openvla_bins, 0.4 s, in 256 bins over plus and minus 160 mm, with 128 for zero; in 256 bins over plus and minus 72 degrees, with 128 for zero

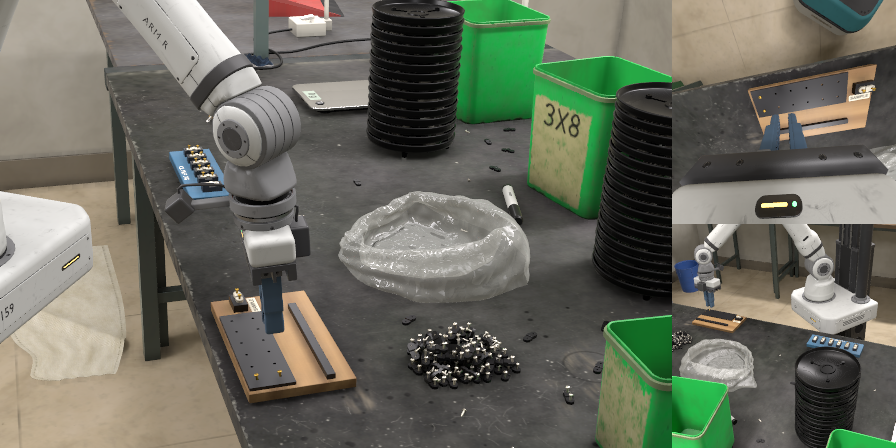R -70 103 1097, 4 90 44, -20 -42 88, 12. Camera 1385, 3 -91 -42

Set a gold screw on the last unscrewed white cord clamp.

134 150 114 129 117 121 27
